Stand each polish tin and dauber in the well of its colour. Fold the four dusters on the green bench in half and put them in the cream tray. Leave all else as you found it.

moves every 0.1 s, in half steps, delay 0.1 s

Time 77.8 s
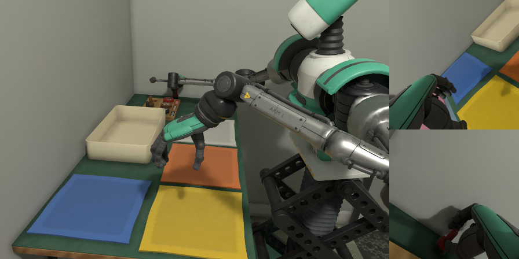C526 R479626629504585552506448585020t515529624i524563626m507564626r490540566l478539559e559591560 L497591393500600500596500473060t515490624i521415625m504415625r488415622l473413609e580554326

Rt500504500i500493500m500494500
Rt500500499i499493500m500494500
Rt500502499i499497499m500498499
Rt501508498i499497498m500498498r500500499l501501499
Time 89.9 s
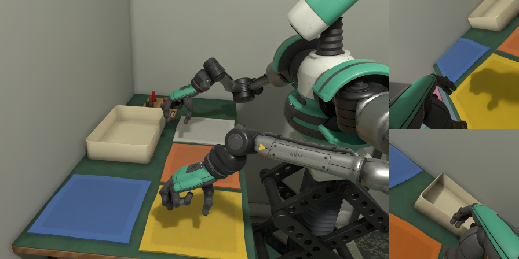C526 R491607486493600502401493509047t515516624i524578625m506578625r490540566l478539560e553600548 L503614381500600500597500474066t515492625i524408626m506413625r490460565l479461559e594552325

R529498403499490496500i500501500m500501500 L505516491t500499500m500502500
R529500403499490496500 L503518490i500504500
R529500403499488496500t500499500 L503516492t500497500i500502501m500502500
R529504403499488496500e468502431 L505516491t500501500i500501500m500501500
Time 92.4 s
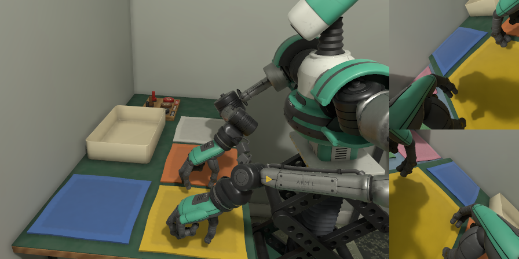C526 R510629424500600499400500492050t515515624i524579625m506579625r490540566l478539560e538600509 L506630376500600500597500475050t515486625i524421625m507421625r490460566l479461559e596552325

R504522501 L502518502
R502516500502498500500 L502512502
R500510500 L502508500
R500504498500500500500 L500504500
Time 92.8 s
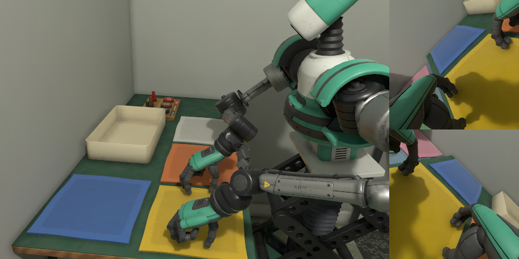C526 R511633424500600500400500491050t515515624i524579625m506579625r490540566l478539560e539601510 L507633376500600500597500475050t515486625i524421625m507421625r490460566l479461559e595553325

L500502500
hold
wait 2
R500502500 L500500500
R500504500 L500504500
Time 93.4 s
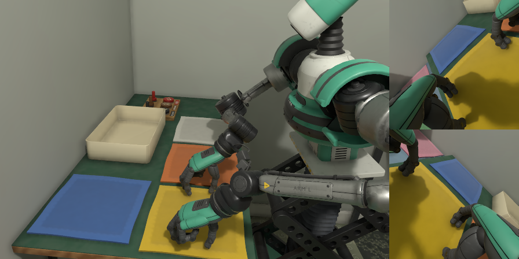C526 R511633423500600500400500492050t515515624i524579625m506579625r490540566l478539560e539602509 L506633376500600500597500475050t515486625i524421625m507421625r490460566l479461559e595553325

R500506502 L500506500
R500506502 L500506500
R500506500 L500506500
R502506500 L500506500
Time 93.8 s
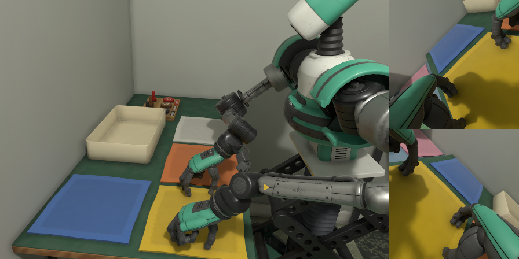C526 R511635424500600500400500492050t515514624i524579625m506579625r490540566l478539560e540602510 L506634376500600500597500475050t515486625i524421625m507421625r490460566l479461559e594553325

R502506500 L500506500
R502506500t501500500 L500506500
R500506500 L500506500
L500508500
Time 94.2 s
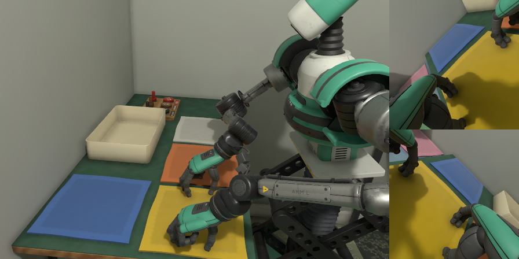C526 R511635424500600500400500492050t515515624i524579625m506579625r490540566l478539560e540602510 L506635376500600500597500475050t515486625i524421625m507421625r490460566l479461559e594553325

R500506500t501499500 L502508500
Rt501501500i500499500m500499500 Lt500499500m500500501
Rt501504500i500498500m500498500r500500499 Lt501495499i500502500m500502500
Rt501512499i500494500m500494499r500500497l501501498 L500506500t501486498i500507499m500506499r500500498l500500498
Rt502520497i499491499m500491498 Lt502478496i499511499m500510498r500500497
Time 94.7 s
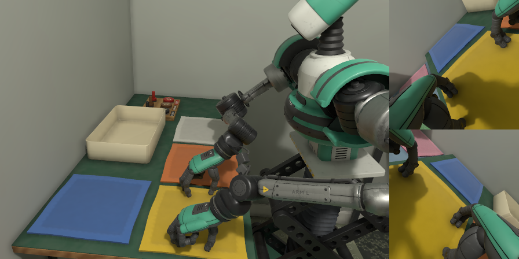C526 R511635424500600500400500492048t514515624i524578625m506578625r490540565l478539559e540602510 L506636376500600500597500475047t515484624i524423625m506422625r490460566l479461559e594553325

Rt502522496i499490499m500490498r500500497l501501497 Lt502477496i499511499m500511498l501500497
Rt502524494i499488498m500489497r500500497 Lt502479494i499513498m499511497r500500497
Rt501512497i500492499m500493499r500500497l501500498 Lt500491498i500510499m500507499r500500497l501499498
R502506500t500501500m500497500r500500497l500500498 Lt499502502i500507500m500503501l500500498
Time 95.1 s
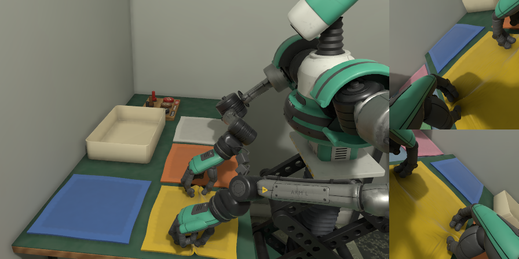C526 R510635424500600500400500492013t516540620i523568624m506566623r490540562l479540556e540602510 L506636376499600500597501475011t517459619i523431624m506435622r491460562l480461556e594553325

Rt499494503i500497500m500499501l500500498 L504506499t499507504m500500502r499500497l500500498
Rt499493503i500498500m500501501r500501497l500500498 L504506499500500498500t499507503i500504500l500500498
R502506500t499494502i500498500r500500498 Lm500500501r500500498
Rt499494502i500499500m500501501r500500499 Lt500505501i500503499m500499501r500499500
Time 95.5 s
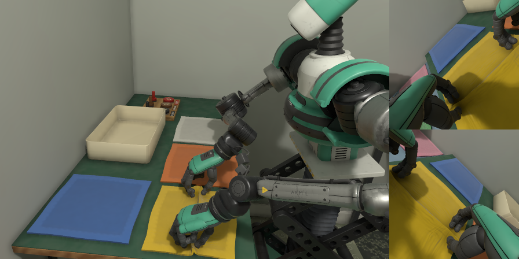C526 R510635424499600500400499492017t516535622i523568625m506566624r490541559l479540553e540602510 L506636376499600501597501475016t516465622i523432625m506436624r490460559l479460553e594553325

Rt499491502i500501500m500503501r500500502l501500502 Lt499508502i500500499m500496501r500500503l500500503
Rt499488502i501504500m500505501r500500506l500499506 Lt499512502i500497500m500493501r500500504l500501503
Rt499487502i501504501m500506501 Lt499512501i500496500m500493501r500501504
Rt499486502i501504501r500500504 Lt500513502m500493502r500500502l500500502
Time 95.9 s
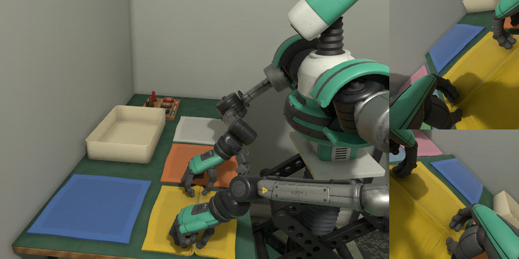C526 R511635424500600500400499492023t515531623i523569624m506569624r490540564l478539558e540602510 L506636376499600500597501475024t515471623i523430625m506432624r490461563l479461556e594553325

R502506500t499486502i501504501m500505501r500500502 Lt500512502i501497501m501493502r500500502l500500502
Rt500486502i501505501 Lt500511501i501497501r500500502
Rt500491502i501503501m500502501 Lt500507501m500497501r500499502l500500502
Rt500497501i500501500 Lt500501500i500499500m500499500
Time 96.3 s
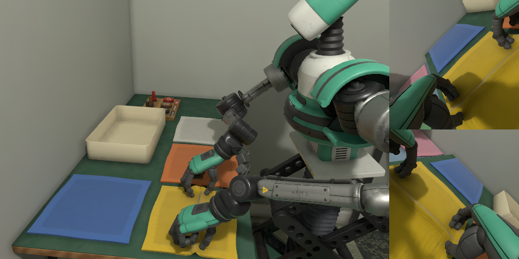C526 R511635424500600500400500492030t515526624i524570625m506572625r490540566l478539559e540602510 L506636376500600500597500475031t515475624i524430625m506430625r490460565l478461559e594553325

Rt500505500i500497500m500497500r500500499l501500499 Lt500494500i500502500m500502500r500499499l501500500
R502506500t501511498i499494499m500494499r500500497l501501497 Lt501488498i499505499m500505499r500500497l501499498
Rt501514497i499492499m500492498 Lt502483496i499508498m500508498
Rt502522493i499488497m500489496r500500497l501500497 Lt503475492i499513497m499512496r500500497l501500497
Rt502518494i499489497m500491497r500500497l500500498 Lt502480493i499512497m499510497r500500497l500500498
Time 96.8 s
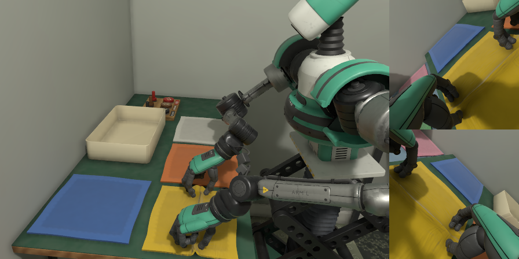C526 R511635423500600500400500492015t516536622i523566625m506566624r490540563l479540557e540602510 L506636376500600500597500475015t516464622i523432624m506436623r490460563l479460557e594554325

Rt502514495i499489497m500492498l500500498 Lt501484494i499513497m499509497l500500498
R502506500t500509497r500500497l500501498 Lt501490496m500507498r500500497l500500498
Rt500506498i499492498l500501498 Lt500493497i499509498m500506498l500499498
Rt499503499i499493499m499496499r500501497l500501498 L502506498t500497499i499506499m500504499r499499497l500499498
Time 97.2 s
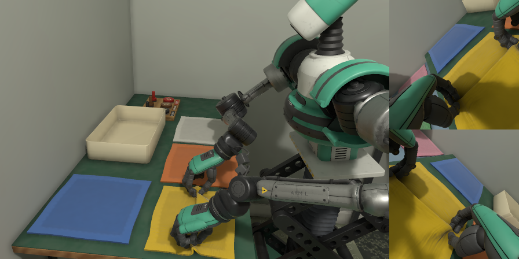C526 R511636423499600500400499492004t517544620i523563624m507562623r490540559l479540554e540602510 L506636376500600500597501475001t517455619i523438624m506440623r491460560l479460554e594553325

Rt499499501i500495500m500498500l500501498 L502508498t499501501i500503500m500502500l500499498
Rt498497501i500496499 Lt499503502i500502500m500501501l500499498
Rt499500501i500495499m500497500r500501499l500501499 Lr500499499
L502506498i500503500m500502500
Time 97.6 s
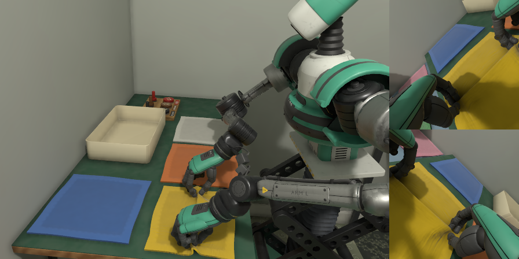C526 R510635424499600500400499492005t517542621i524562625m507562624r490541557l478541552e540602510 L506636376499600500597501475002t517456620i523439624m506441624r490459557l478459552e594553325

Rt500510497i499491498m499493498r499501500 Lt500494498i499506498m500505498r500498500
Rt501517493i498487496m499489496 Lt501487495i499510497m500509497r500499500
Rt502522489i498484494m499486494r500501500 Lt502480491i498513495m500512495
R504506501t502523488i498484494r500501499 Lt502479490i498514495m500512494r500499499
Rt502524488i497484494m499486494 Lt502479489i498515495m499513494
Ri497484494 Lt502478489
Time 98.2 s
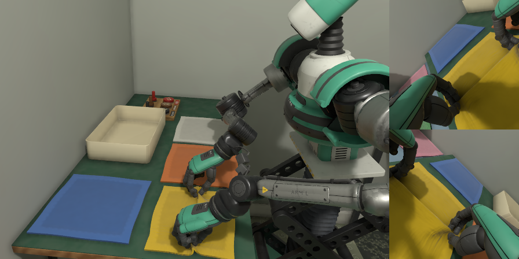C526 R511635423499600500400499492001t517544621i524560625m506560624r490543556l478542551e540602510 L506636376499600500597501475000t517456621i523440625m506442624r490457556l478458551e594553325

Ri497483494 Lm499514494
R502508502t503524488m500485493 Li498515494
Lt502477488i497516494m500514493
Ri497482493
Rt503525487m500485493
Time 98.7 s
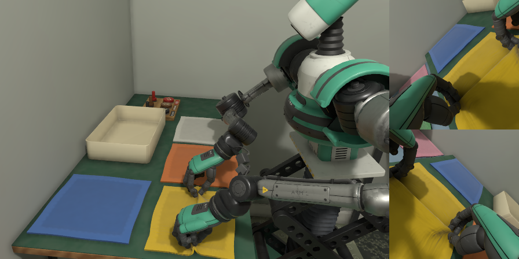C526 R510635423499600499400499492001t517544622i523560626m505560625r490543556l478542551e540602510 L506636377499600500597501475000t518456621i523440625m507443624r490457556l478458551e594553325

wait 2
R502506502m499485493 L503504496
R502502502 L503500496
R502494502 L502492498m498514493
R502484502 L502484498
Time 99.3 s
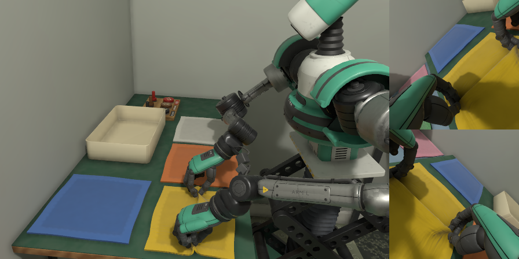C526 R511635423500600500400500491000t516544622i522560626m505558625r490543556l478542551e540602510 L506635376500600501597500475000t518456621i523441625m507443624r490457556l478458551e594553325

R502472502 L500472500i498516494
R502464500 L500466500
R500464500 L500464500t501476488
R498464500 L500464500i498516493m499512494
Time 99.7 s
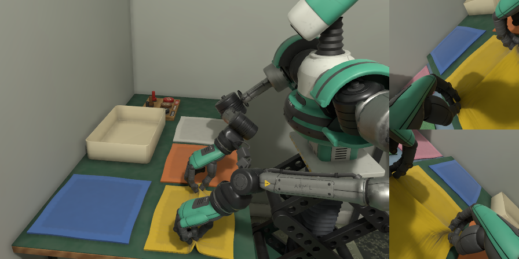C526 R511629424500600500400500492000t516543622i522559626m505558625r490543556l478542551e538601509 L507630376500600500597500475000t518456621i523441625m506446623r490457556l478458551e597551325

R496464499 L498464502
R498464500 L496464501t501476487i497517493
R498464500 L496464499m501505498
R496464499e487482494 L496464499m501502499
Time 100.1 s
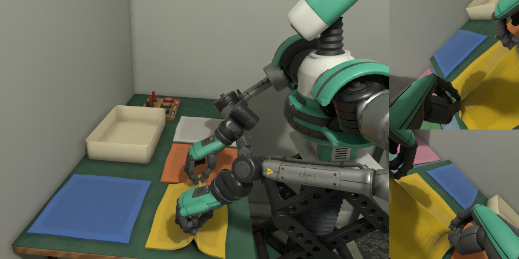C526 R510622424500600500400500492000t516543622i522559626m505558625r490543556l478542551e537599507 L506622376500600500597500475000t518453621i523440625m504455619r490457556l478458551e598550325

R496464499e481474495 L496464501
R494464501e476464500 L496466501t502477488i498519493m500503499
R494466501e475458502 L496464501
R494466501e475454502 L496464501
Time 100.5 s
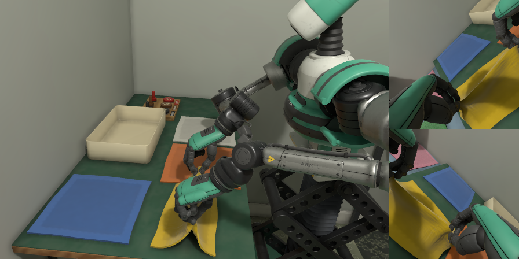C526 R509615423500600500400500491000t516543622i522559626m505558625r490543556l478542551e532592507 L505615376500600500597500475000t517449620i525442625m505456619r490457556l478458551e599550325

R494466501e475454502 L494464501t502483491i495516494m500503499
R494464501e477454503 L494466499
R494468499e480456501 L494468499
R496480499e488472500 L498480502t502482489i495517492m499503499
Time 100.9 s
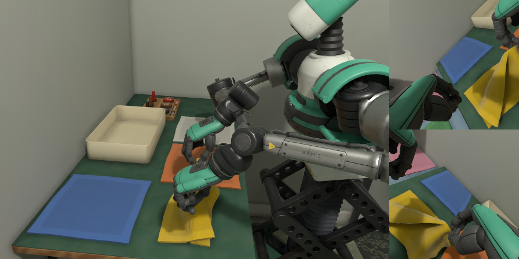C526 R508608424500600500400500491000t516543622i522559626m505558625r490543556l478542551e528583507 L504608376500600500597500475000t517446619i525444626m506457619r490457556l478458551e599550325

hold
hold
L500500500t504485491i498516493m500501500r500500499l500499499
Lt502493496i499511496m500497503r499499498l500499498
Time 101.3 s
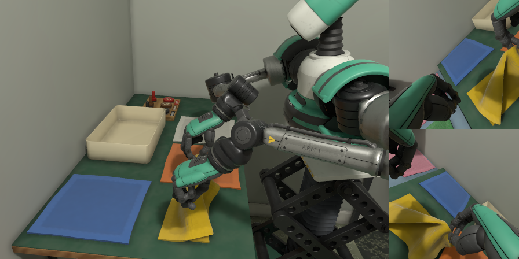C526 R508606423500600500400500491000t516543622i522559626m505558625r490543556l478542551e527582507 L504606376500600500597500475000t514445619i522444625m505459618r490457556l478458551e599550325

Lt501501499i500506498m501494504
Lt499509503i500501500m501491505r500499498l500499498
Lt498510503i500501500m501490505r500500501l500500501
Lt497509503i499501501r500501503l501502503
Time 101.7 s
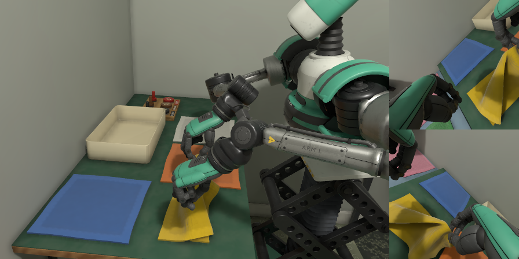C526 R508606423500600500400500491000t516543622i522559626m505558625r490543556l478542551e527582507 L504606376500600500597500475000t517448619i525444626m505457620r490456554l478457549e599550325

Lm500491505r500502504l501502504
Li499502500r500502504l501502504
Lt497507502
hold
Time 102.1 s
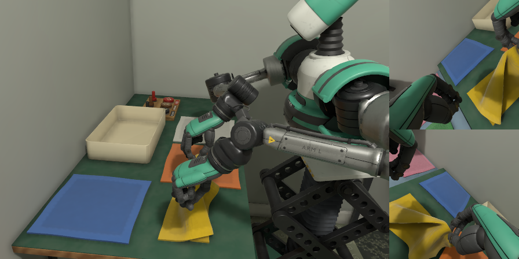C526 R508606423500600500400500491000t516543622i522559626m505558625r490543556l478542551e527582507 L504606376500600500597500475000t517451620i525444627m505454621r490458559l478460553e599550325

Lr500500501
R496498499 L496498499t498506502 B498500500
R492498499 L492498499 B496499500
R488498498 L488498498 B494499500
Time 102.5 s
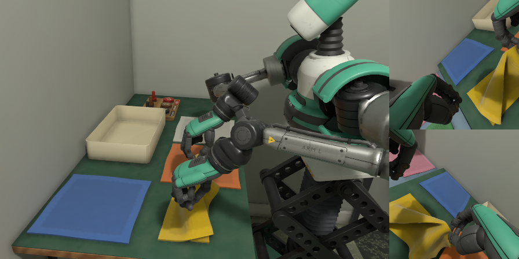C526 R507606423500600500400500491000t516543622i522559626m505558625r490543556l478542551e528581507 L503606376500600500597500475000t517452620i525444627m505454622r490458560l478460554e599550325

R486498498 L486498498 B492498500
R478500499 L480500497 B489498500
R474500496 L476500496 B487498500
R474498498 L472498496t498505501l501500501 B486498501
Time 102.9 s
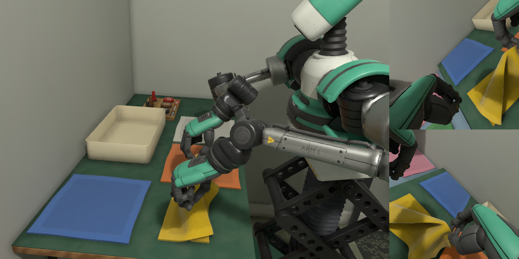C526 R507606423500600500400500491000t516543622i522559626m505558625r490543556l478542551e532581508 L503607376500600500597500475000t517452620i525445627m505452623r490458560l478460554e599551326

R472498496 L470498496 B485497501
R468498495 L468498495i500502499 B484497501
R468498497 L468498497 B484497500
R468498497 L470498498t498510502i500503500m500500502r500501506l500501505 B484497500
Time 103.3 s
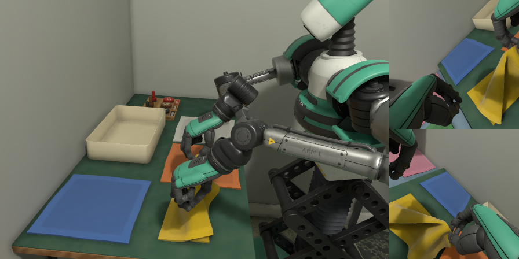C526 R507606423500600500400500491000t516543622i522559626m505558625r490543556l478542551e538580508 L504606376500600500597500475000t516455620i525446626m505449624r490458560l479460555e600553326

R468500495 L470500496t499508502i500503500 B484497500
R470500496 L470500496r500501504 B485498500
R474500496 L472500496t500503501 B486498500
R476500496 L476500496t500501501i499501500 B488498500
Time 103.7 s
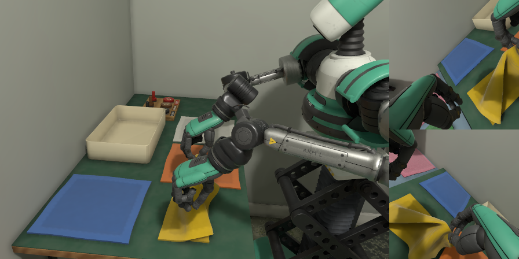C526 R508606423500600500400500491000t516543622i522559626m505558625r490543556l478542551e544579508 L504606376500600500597500475000t515463622i525449626m505449626r490460566l479461560e601555328

R480500497 L480500497m501500499 B490498501
R484498498 L484498498t501497499i498504498m500504497l500500499 B492499500
R486498500 L486498498t502484494i497510496m499510495r500500497l500500498 B494499500
Lt504473488i496514493m499514492l501500497 B496499500
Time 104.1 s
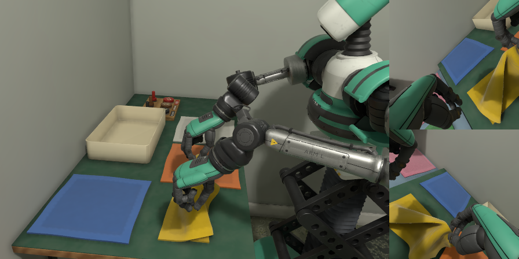C526 R508606423500600500400500491000t516543622i522559626m505558625r490543556l478542551e547578507 L504606376500600500597500475000t515463623i523452625m505452624r490460566l479461559e602557329

L496500499t504475488r500500497
Lt500506502i501496501m502495502r500500502l500500502
Lt499504503m500494503
hold
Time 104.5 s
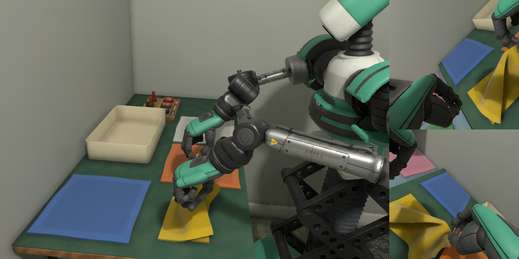C526 R508606423500600500400500491000t516543622i522559626m505558625r490543556l478542551e547578507 L504606376500600500597500475000t516460622i523450625m506453624r490460564l479461558e602557329

R500500500 Lt499500501m500498501
L502498500t500497500
Lt500497500
Lt500497500
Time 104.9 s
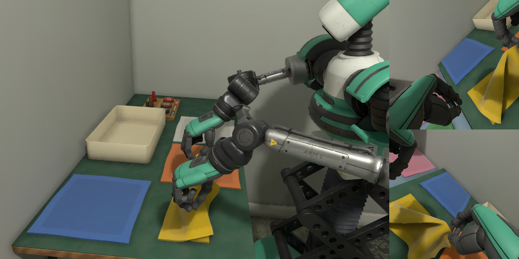C526 R508606423500600500400500491000t516543622i522559626m505558625r490543556l478542551e547578507 L504606376500600500597500475000t515460624i524449625m506449626r490460566l478461560e602557329

Lt501494498i499504499m500504498l500500499
Lt503481492i497511496m499510494r500500497l501500498
Lt504471485i496516493m499515491l501500497
Lt503476488i497513494m499512493r500500497l501499497
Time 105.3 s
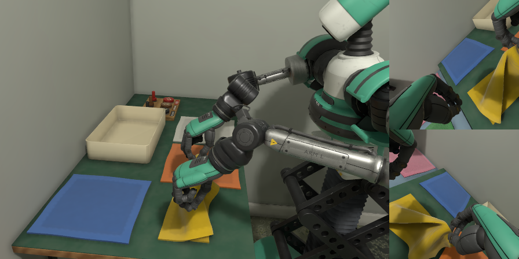C526 R508606423500600500400500491000t516543622i522559626m505558625r490543556l478542551e547578507 L504606376500600500597500475000t515457623i523451625m505451624r490460564l479461558e602557329

Lt502486493i500509496m500507496r500500497l501499497
L502500502500500502500t501495497i501504498m500502499r500500497
L506502503501500504500t499503500i499498501m499499501l500500498
L511506506503500509500t499503500i499498501m500497501l500500499
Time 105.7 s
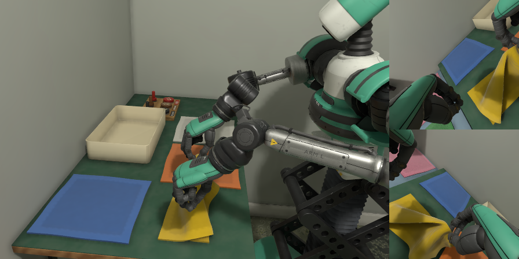C526 R508606423500600500400500491000t516543622i522559626m505558625r490543556l478542551e547578507 L504607376499600500597501475000t515457622i525451625m505451624r490460561l479460555e603556329

L517508507504498515500t499503501i500497500m500496501r500500502l500500502
L523510511505498521500t499509501i500491500m500489501l501502503
L526514514505498523500t500506501i502490501m500494500r500499504l500501505
L526514516505500523500t500507501i500491500m501493500r500499503l500500503
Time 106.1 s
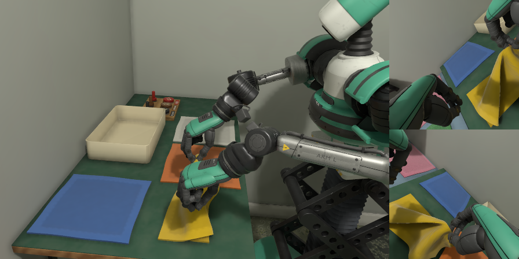C526 R508606423500600500400500491000t516543622i522559626m505558625r490543556l478542551e547578507 L507608378488599503596512476004t514463623i524446626m505444626r490460562l479461557e611554328

L526516516507500523500t500503501m501497500r500500502l500500501
L526514514506498525500t500506500i499494499m501493500r500500502l500500501
L528516514506498525500t501502500i499497499m500497500r500501501
L526518516506500525500t501504500i499496499m500495500
